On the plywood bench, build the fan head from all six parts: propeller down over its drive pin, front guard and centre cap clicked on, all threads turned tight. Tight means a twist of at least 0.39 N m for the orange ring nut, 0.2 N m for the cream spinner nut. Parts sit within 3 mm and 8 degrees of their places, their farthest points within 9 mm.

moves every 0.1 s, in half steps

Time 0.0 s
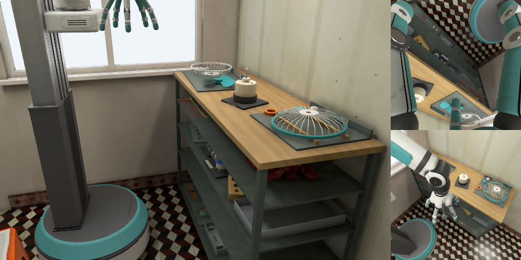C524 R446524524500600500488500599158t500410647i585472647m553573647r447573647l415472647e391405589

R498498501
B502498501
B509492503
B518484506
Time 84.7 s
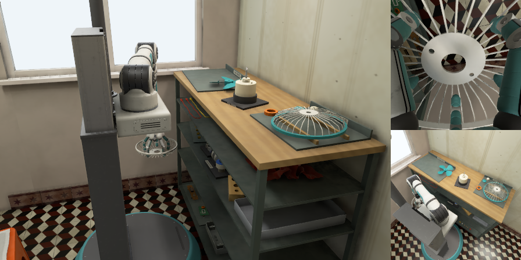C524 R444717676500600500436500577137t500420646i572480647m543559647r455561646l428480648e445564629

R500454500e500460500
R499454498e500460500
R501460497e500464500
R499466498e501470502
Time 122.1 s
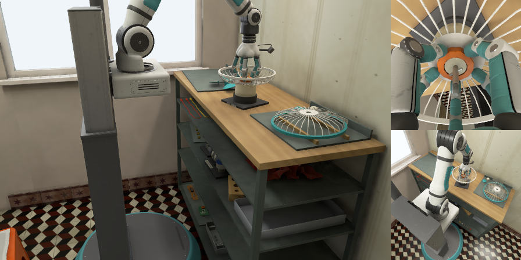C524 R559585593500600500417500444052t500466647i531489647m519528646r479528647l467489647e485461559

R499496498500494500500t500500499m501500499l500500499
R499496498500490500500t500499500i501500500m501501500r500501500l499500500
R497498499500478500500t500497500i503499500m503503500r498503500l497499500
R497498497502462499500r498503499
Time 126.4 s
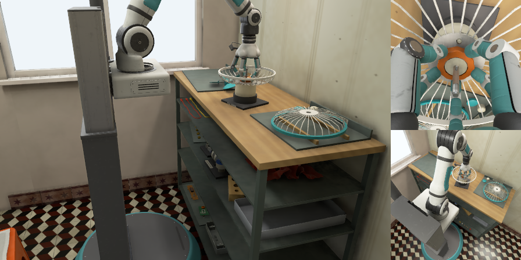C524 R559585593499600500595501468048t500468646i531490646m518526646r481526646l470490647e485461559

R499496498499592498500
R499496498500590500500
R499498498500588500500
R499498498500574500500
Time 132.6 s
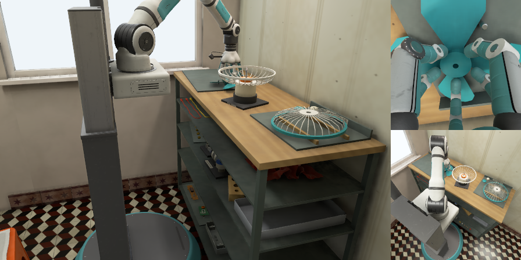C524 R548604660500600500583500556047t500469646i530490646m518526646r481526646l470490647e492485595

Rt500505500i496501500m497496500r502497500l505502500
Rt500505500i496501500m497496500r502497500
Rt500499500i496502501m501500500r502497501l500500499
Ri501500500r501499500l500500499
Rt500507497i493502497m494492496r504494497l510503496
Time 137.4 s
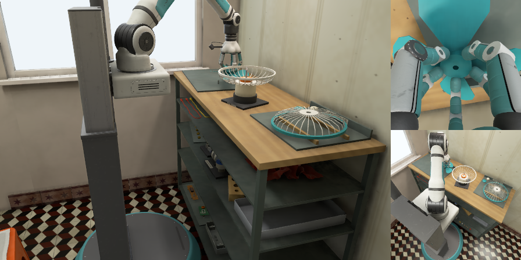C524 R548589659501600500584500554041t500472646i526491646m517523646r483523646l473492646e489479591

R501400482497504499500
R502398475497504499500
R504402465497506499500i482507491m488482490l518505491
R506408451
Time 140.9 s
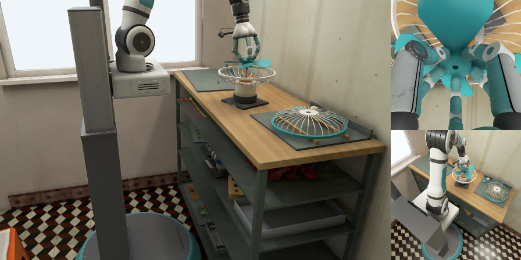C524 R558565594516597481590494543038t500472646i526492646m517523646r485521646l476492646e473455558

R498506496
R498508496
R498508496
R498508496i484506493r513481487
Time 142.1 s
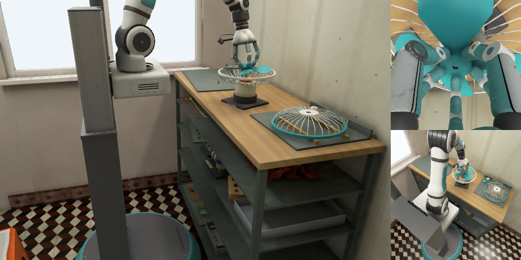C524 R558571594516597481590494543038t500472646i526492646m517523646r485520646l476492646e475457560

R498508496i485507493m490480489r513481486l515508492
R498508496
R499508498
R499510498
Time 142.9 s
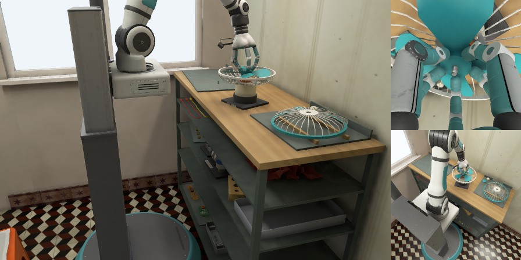C524 R558576594516597481590494544038t500472646i526492646m518523646r485521646l476492646e477458561

hold
Rt500512495i489505496m492485493r510484490l511506495
Rt500504498i496502499m497494498r504494497l504502498
R498498496t500499500i501500500m501500500r500501500l499500500
R498496496m501500500
R498490496m501500500r499501500
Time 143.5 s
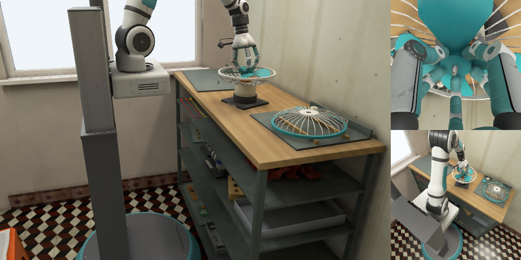C524 R558576594516597481590494544041t500471647i527491646m518524647r485521646l475492646e477458561

R498478496t500499500i501500500r499501500l498499500
R500460496501500502500t500497500i503499500m501502499r498503500l497499500
R506448493503502503500t500494500i506498500m503505499r496506500l492497500
R522452481505504502500m502505500r496506501
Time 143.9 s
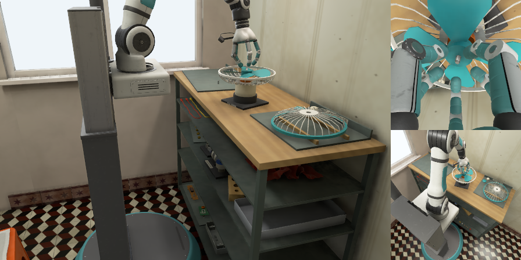C524 R559568594514597482590495543047t500468647i530491646m520526646r483524646l472491646e475456559

R540464468505504502500t500496500r496505501
R561480455506504504500
R573492444504504505500i501499501l498500501
R582498438505504502500
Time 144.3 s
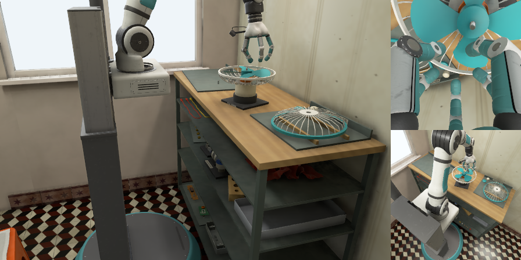C524 R569564587512598485591495540055t500464647i533489646m521529647r479528647l467489646e480458556

R583502437505504502500
R583506437505504502500
R582510440505504502500
R580512439505504502500
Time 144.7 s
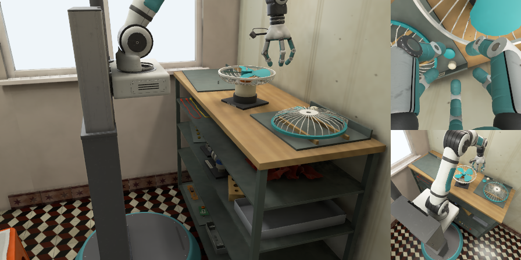C524 R589565572509599489593496537055t500464647i534489647m521529647r479529647l465489647e493464554

R574514442505504502500
R567528449505504502500
R559544455505504502500
R555560457505504502500
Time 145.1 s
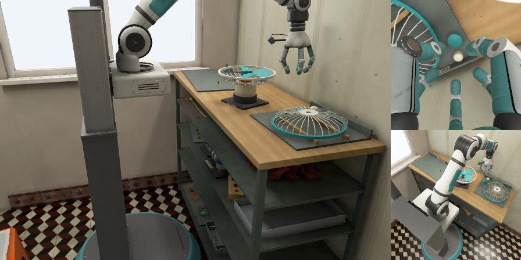C524 R604572561506600493594497534055t500464647i534489647m521529647r479529647l465489647e506474551

R554570460505504502500
R548578465506504504500
R537580470506504504500
R522572481505504502500
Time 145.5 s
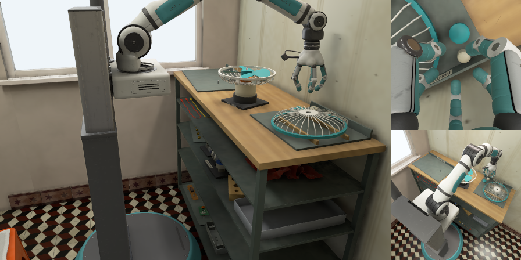C524 R615588554502600497595499531055t500464647i534489647m521529647r479529647l465489647e519488547

R507562492504504500500
R499544498503504501500
R497530499503504501500
R499514498503502501500
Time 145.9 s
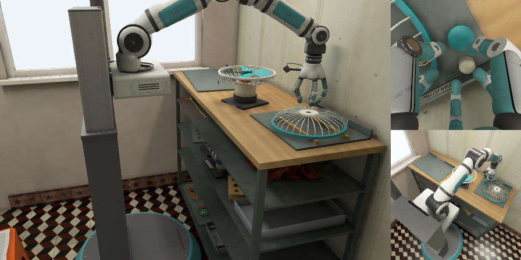C524 R616599553500600500596500528055t500464647i534489647m521529647r479529647l465489647e523494547

hold
hold
hold
hold
R498498501
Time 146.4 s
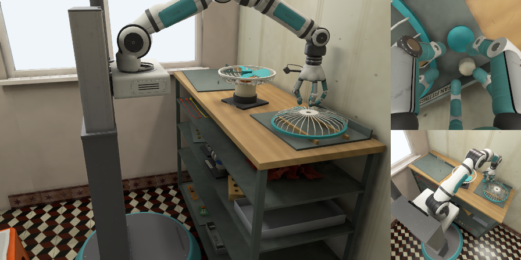C524 R616600553500600500596500528055t500464647i534489647m521529647r479529647l465489647e523495546

hold
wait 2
Rt500491500i506498500m503504500r497504500l504501501
hold
Ri506498500m503504500r497505500
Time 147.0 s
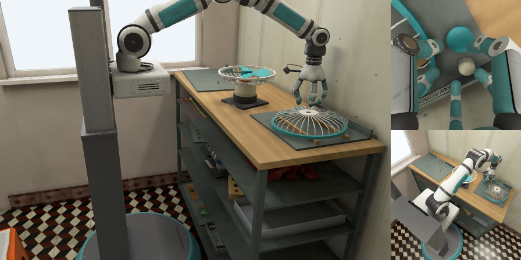C524 R616600553500600500596500528064t500457647i538487647m523531647r477531647l468490648e523495546

Ri506498500m503503500r498504500l504501501
Ri507498500m502502500l504501501
Ri507498500r499501500
Ri507498500l504501501
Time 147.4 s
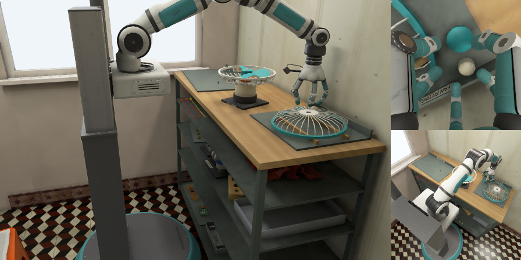C524 R616600553500600500596500528071t500455647i545485647m525534647r475535647l471491649e523495546

Ri507498500l504501500
Ri507498500l504501500
Ri506498500l504501500
Rl504501500
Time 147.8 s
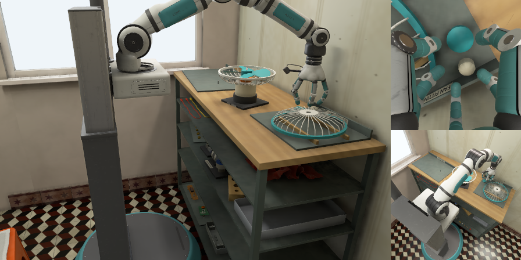C524 R616600553500600500596500528071t500455647i553483647m525534647r475534647l476492649e523495546

Rl504501500
Rl506502500
R497502499l507502500
R497506499500498500500l508503499
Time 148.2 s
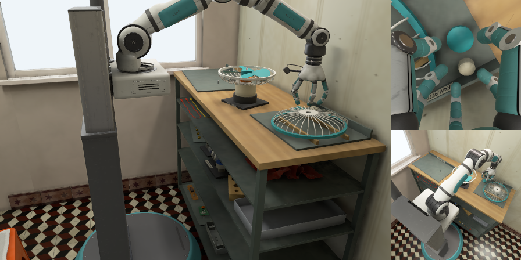C524 R616600553500600500596500528071t500455647i554482647m525534647r475534647l481494650e523495546

R497508499l509503497
R498508501
R497508499
R497508499
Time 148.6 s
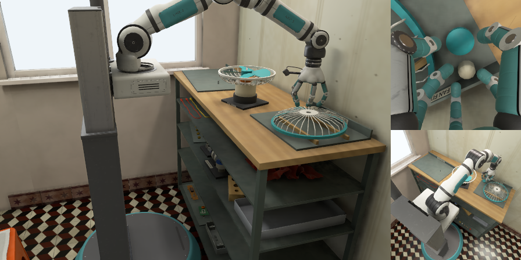C524 R616602553500600500596500529071t500455647i554482647m525534647r475534647l489496647e524496547

R497508499
R497508499
R497508499
R499508498
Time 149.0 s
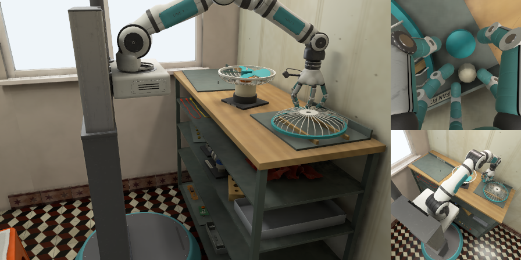C524 R616605553500600500596500529071t500455647i554482647m525534647r475534647l490497647e524497547

R499508498
R499508498
R497508499
R497508499
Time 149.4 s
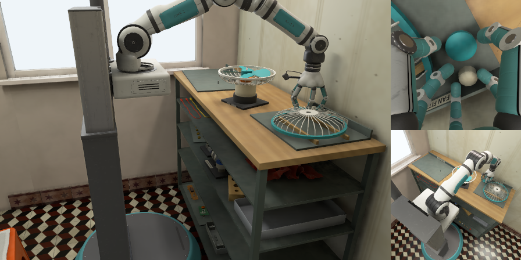C524 R616607553500600500596500529071t500455647i554482647m525534647r475534647l490497647e525498547

R497508499
R497508499
hold
hold
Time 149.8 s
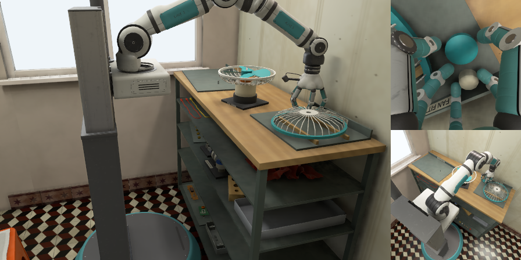C524 R616609553500600500596500529071t500455647i554482647m525534647r475534647l490497647e525499547

hold
Rm495493501r505493501
hold
Rm495493500r505493500
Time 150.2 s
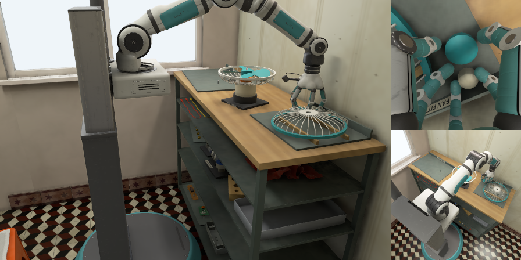C524 R616608553500600500596500529064t500455647i554482647m523529648r477530648l490497647e525498547

Rm493492498r507492499
Rm492493498r508493498
Rm492496498r507495498
Rm493499499r506499499
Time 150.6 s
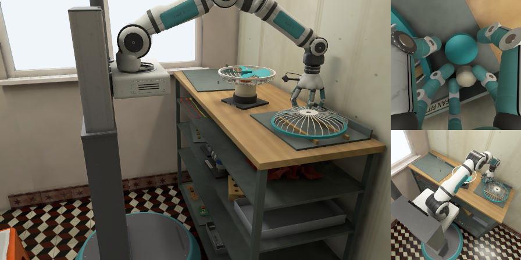C524 R616609553500600500596500529058t500455647i554482647m522524647r478524648l490497647e525498547

Rm494501500
hold
hold
R499492498
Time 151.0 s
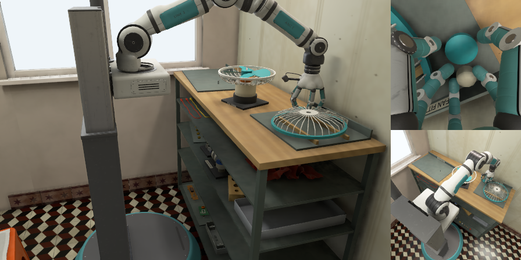C524 R616608553500600500596500529059t500455647i554482647m522526648r478525648l490497647e525498547

R499484498
R497472499
R497464499
R498452501
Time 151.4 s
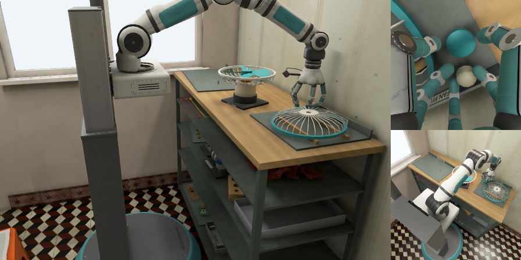C524 R616602553500600500596500529059t500455647i554482647m522526648r478525648l490497647e524496547

R498442501
R497434499
R496428500500498500500
R488426508500484500500
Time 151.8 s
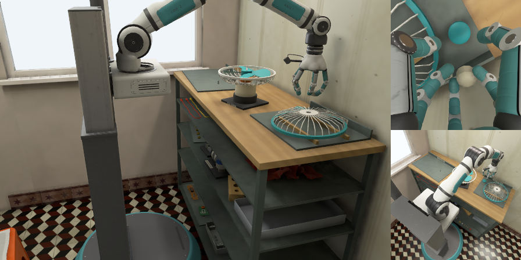C524 R616590553500600500596500529059t500455647i554482647m522526648r478525648l490497647e521490546

R479428516500466500500
R472430521500446500500
R467434524498432501500
R463438526498428501500
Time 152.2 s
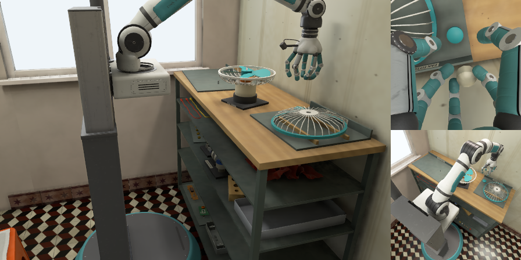C524 R610574559500600500574500567059t500455647i554482647m522526648r478525648l490497647e514481548

R461442529500428500500
R461452529501426502500
R461464529501426502500
R459478534500426500500
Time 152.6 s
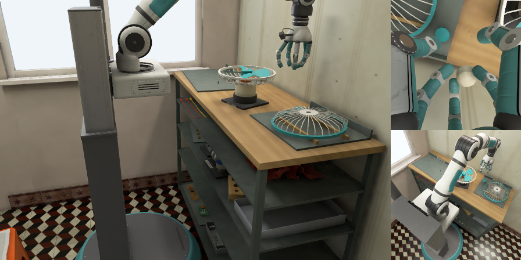C524 R601565565500600500528500596059t500455647i554482647m522526648r478525648l490497647e506473550

R450484539500426500500
R443486544500428500500
R440488547501428502500
R440490547501426502500
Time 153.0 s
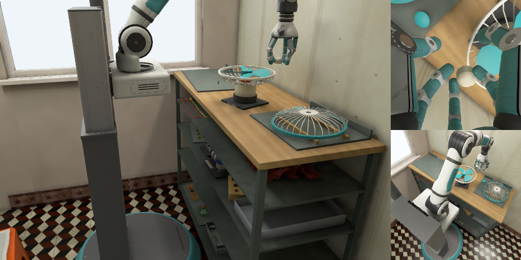C524 R590562576500600500473500596059t500455647i554482647m522526648r478525648l490497647e497466553

R439490545500426500500
R438490546500426500500
R438492548501426502500
R442496546501428502500
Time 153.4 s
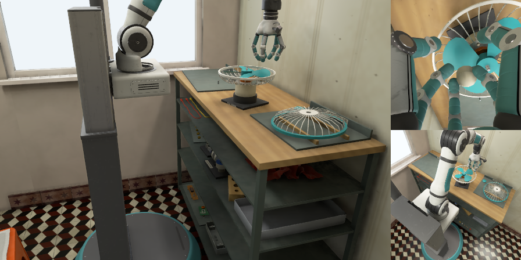C524 R577561586500600500426500567059t500455647i554482647m522526648r478525648l490497647e488461555

R445500543500428500500
R451506536500426500500
R459512530501426502500
R472520520501426502500
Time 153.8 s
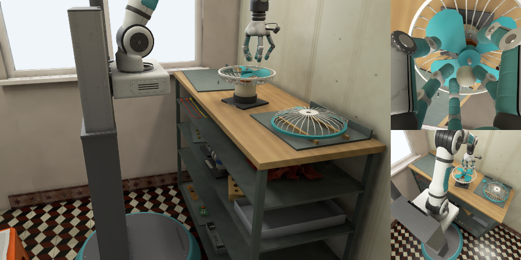C524 R567563594500600499402500519059t500455647i554482647m522526648r478525648l490497647e482459557

R483524510500430500500
R493522503502442499500
R497518497503456501500
R498508496500476500500
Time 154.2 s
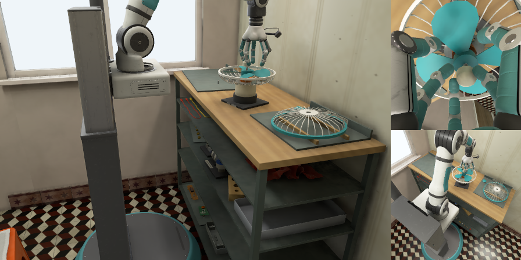C524 R566568596500600500402500481059t500455647i554482647m522526648r478525648l490497647e483459558

R499500498500492500500
hold
R498498496
hold
hold
R498498496
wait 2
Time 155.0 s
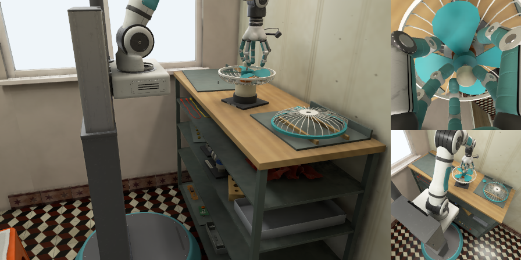C524 R566568595500600500402500478059t500455647i554482647m522526648r478525648l490497647e483459558

R498498496
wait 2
R501500497498500501500
R503504497494500501500
R501506497494500501500
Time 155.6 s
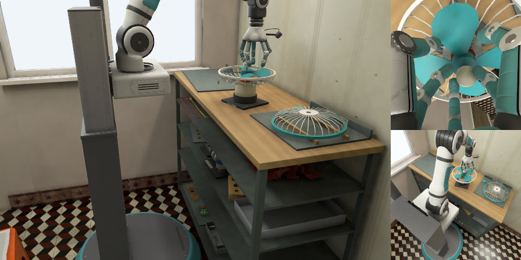C524 R566569595499600498402499478059t500455647i554482647m522526648r478525648l490497647e484460558

R499508498
R498508496
R498508496
R498508496
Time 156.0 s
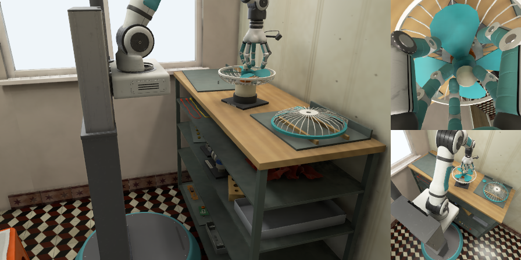C524 R566571595499600496402499478059t500455647i554482647m522526648r478525648l490497647e485460559

R498508496
R498506496
hold
hold
R501500497m497499500r503500500
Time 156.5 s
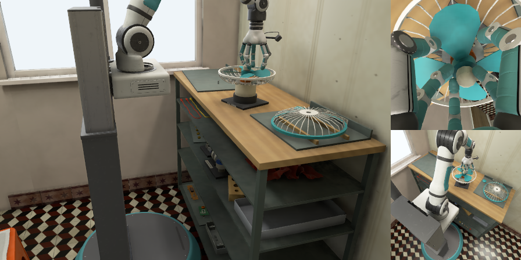C524 R566572595499600497402499478059t500455647i554482647m522526648r478525648l490497647e485461559

R504500498m500500501r500500501
R504500498t500499500m500501500r500501500l499500500
R504500498i501500500m500500499r500500499
R501498497t500498500i502499500m500501499r500501499l498499500
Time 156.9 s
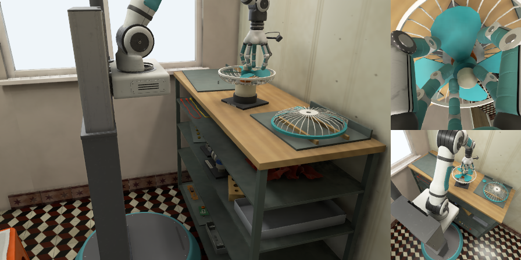C524 R567572595499600496402498478061t500454647i555482647m523527649r477526648l490497647e486461560

R494496496t500498500i503499500m501501499l498499500
R486496493502498499500t500496500i505498500m502503500r498504500l495498500
R479498492502496499500t500497500i503499500m502503500r497504500
R472498491502496499500t500499500i501500500r498505500
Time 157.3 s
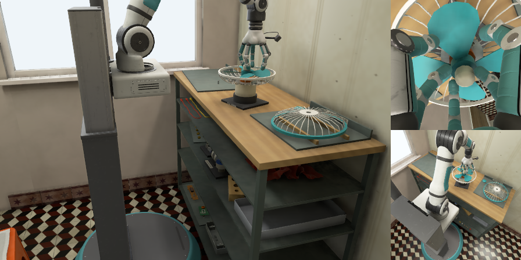C524 R565572595499600497403499477067t500451647i559481647m524529648r475528648l486495646e484460559

R470498492504496498500t500501500i499501500r499503500
R473498490504496500500t500502500i498501500m500502499r500503500l497499500
R478498490504496500500t500503500i497501500m500503499r500503500l495499500
Rt500503500i497501500r500502499
